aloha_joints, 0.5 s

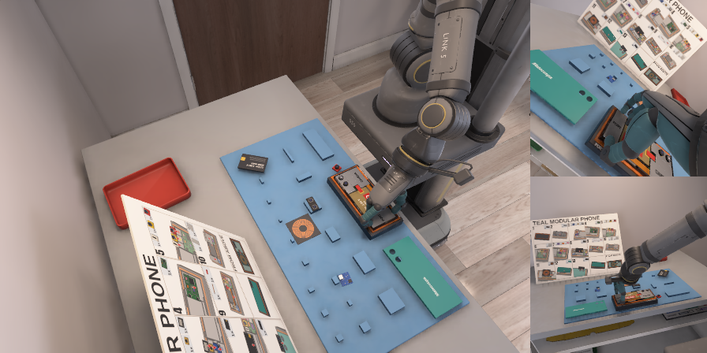R joints 16 1 68 126 -47 34 90, 350 280 850, -2 13 -99, 100 0 -2, 29, tips 14 11 92, 14 69 92, 5 36 55. Torso joints 410. Base. Camera 684 509 1490, -23 -54 -81, -89 45 -4
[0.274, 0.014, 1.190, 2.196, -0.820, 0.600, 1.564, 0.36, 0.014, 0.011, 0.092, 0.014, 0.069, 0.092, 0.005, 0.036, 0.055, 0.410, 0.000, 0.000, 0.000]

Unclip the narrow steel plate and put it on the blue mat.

[0.277, -0.036, 1.179, 2.187, -0.723, 0.593, 1.484, 0.06, 0.014, 0.027, 0.088, 0.015, 0.053, 0.089, 0.005, 0.038, 0.053, 0.410, 0.000, 0.000, 0.000]
